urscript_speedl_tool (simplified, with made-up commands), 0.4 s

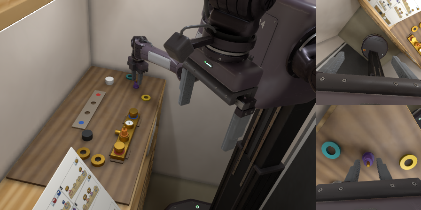R -26 754 1175, 0 100 0, 67 0 -74, 38. L 110 277 335, 0 100 0, -49 0 87, 110. Base. Camera 809, 7 61 79, 99 -11 0

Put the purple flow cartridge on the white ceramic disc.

right: speedl(in_tool([-0.001, 0.000, 0.038, 0.00, 0.00, 0.00]), a=5)
right: rq_move(168)
left: speedl(in_tool([0.000, 0.000, 0.000, 0.00, 0.00, 0.00]), a=5)
left: rq_move(0)
set_base([0.000, 0.000, 0.000])
